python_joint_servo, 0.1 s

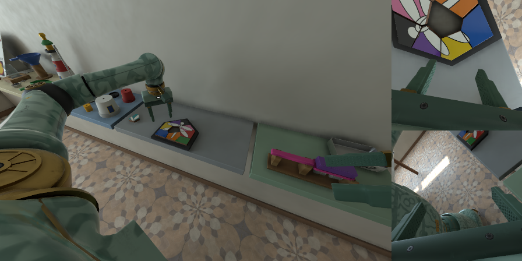R joints 72 32 -31 116 -106 106 -32, 434 -54 229, -19 80 -57, 92 -6 -39, 110. L joints 79 76 -60 95 123 -116 -63, 492 481 57, 0 0 -100, -87 50 0, 66. Torso joints 198. Camera 196 52 436, 57 46 -68, 62 -78 0
right.servo_j([1.257, 0.555, -0.547, 2.023, -1.843, 1.856, -0.560])
right.gripper.move(0.110)
left.servo_j([1.377, 1.327, -1.051, 1.661, 2.151, -2.033, -1.107])
left.gripper.move(0.066)
torso.move(0.198)

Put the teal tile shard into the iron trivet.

left.servo_j([1.322, 1.428, -1.023, 1.588, 2.147, -1.974, -1.299])
